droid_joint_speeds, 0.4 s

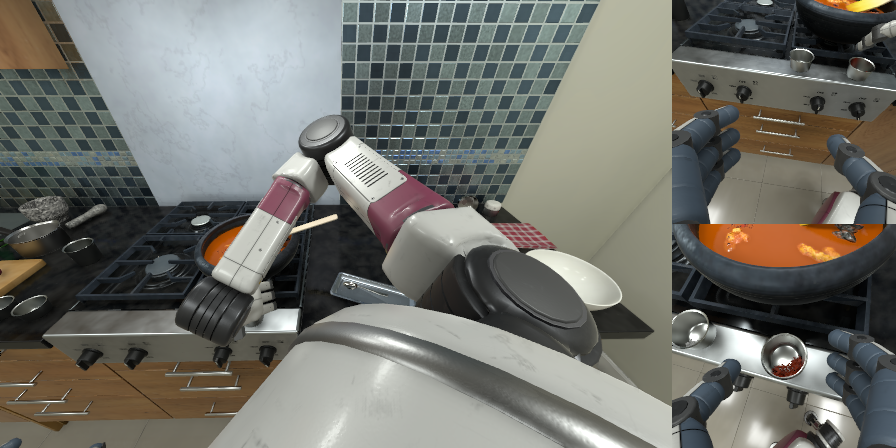R joints 103 34 58 134 52 95 50, 451 -212 1025, 53 -37 -77, -57 -82 0, 82, tips 0 -51 145, 23 49 146, 0 49 147, -23 49 147. L joints 55 66 99 138 27 35 -45, 442 102 1039, 56 -64 -53, -75 -66 0, 83, tips 0 51 145, 23 -50 147, 0 -50 147, -23 -50 147. Torso joints 311. Camera 92 -72 1473, 48 -67 -57, -81 -58 0

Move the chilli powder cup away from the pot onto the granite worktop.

[-0.10, 0.01, -0.10, -0.14, -0.16, -0.12, -0.03, 0.35, 0.000, 0.000, 0.000, 0.000, 0.000, 0.000, 0.000, 0.000, 0.000, 0.000, 0.000, 0.000, 0.00, 0.00, 0.00, 0.00, 0.00, 0.00, 0.00, 0.34, 0.000, 0.000, 0.000, 0.000, 0.000, 0.000, 0.000, 0.000, 0.000, 0.000, 0.000, 0.000, 0.000]
